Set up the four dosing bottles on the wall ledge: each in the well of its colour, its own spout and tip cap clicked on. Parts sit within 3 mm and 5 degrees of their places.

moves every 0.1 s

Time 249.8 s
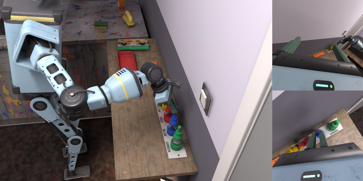C542 R541709449550586488475500403013e444674428 L485646634583511445446487417110e377665702

R500505500
R500506500
hold
hold
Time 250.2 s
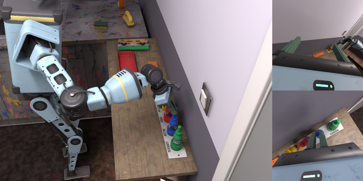C542 R541711449550586488475500403013e443674428 L485646634583511445446487417110e377665702

R500500500
hold
R500501500
R500506500
R499511500
R499513501500500501500
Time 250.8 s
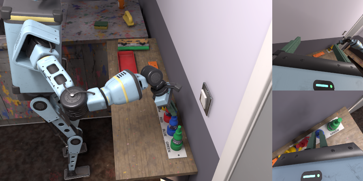C542 R541713449550586488475500403013e443675427 L485646634583511445446487417110e377665702

R499513500500500503500
R499517500501500504500e503501502
R498520500501500505500
hold
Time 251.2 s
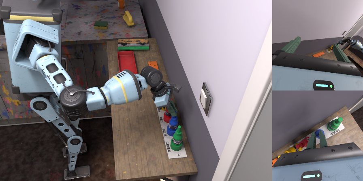C542 R541714449550586488475501403013e443674428 L485646634583511445446486417110e377664702

hold
R499512500500499503500
R499505500500499502500
R500500500500500501500
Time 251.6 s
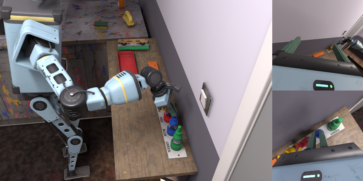C542 R541714449550586488476500403013e443674427 L485647634583511445446486417110e377665702

R500496500500500500500
R500495500
hold
hold
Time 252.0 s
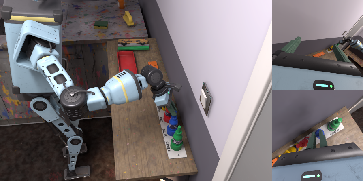C542 R541713449550586488476500403013e443674427 L485646634583511445446487417110e377665702

hold
R500504500
R500506500
R500505500
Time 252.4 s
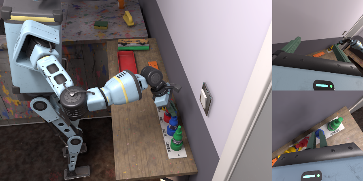C542 R541714449550586488476500403013e443674427 L485646634583511445446487417110e377665702

R500503500500500500515
hold
hold
hold
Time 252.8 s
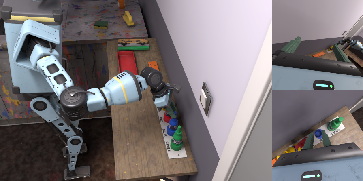C542 R541715449550586488476500403028e443674427 L485646634583511445446487417110e377665702

R499499500
R494496501
R488492503
R476486505
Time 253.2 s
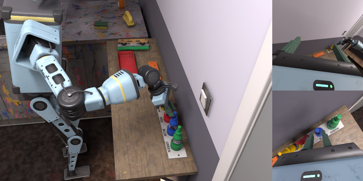C542 R539713450550586488476501403028e441673426 L485646634583511445446487417110e377665702

R465483508
R458483510
R455485511
R456487511
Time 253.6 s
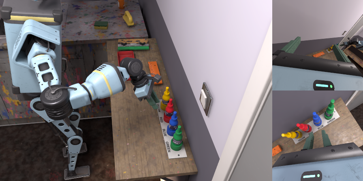C542 R522705454550586488476500403028e430665419 L485646634583511445446487417110e377665702

R459490510
R468494507
R480497505
R491499502
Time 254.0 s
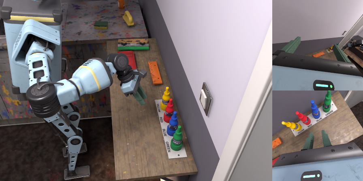C542 R507702458550586488476500403028e421659416 L485646634583511445446487417110e377665702

hold
R500500500
hold
hold
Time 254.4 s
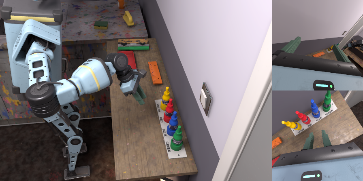C542 R507702458550586488476500403028e421658416 L485646634583511445446487417110e377665702

hold
hold
hold
hold
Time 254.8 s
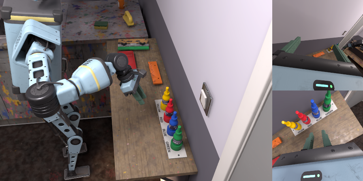C542 R507702458550586488476500403028e421659416 L485646634583511445446487417110e377665702

done
